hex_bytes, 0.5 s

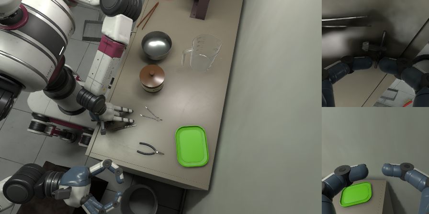R -91 570 -2, 100 7 -5, -6 14 -99, 16, tips 0 -18 129, 23 103 129, 0 16 130, -23 103 129. L -223 905 276, 4 100 0, -99 4 -12, 7, tips 0 13 129, 23 -101 130, 0 -11 130, -23 -101 130. Camera 905, 0 94 35, 100 0 0

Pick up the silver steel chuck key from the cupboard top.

800800800800800800DFB800800800800800800800800800800800800800800800800800800FFC8007C580380080080080084C801800800800
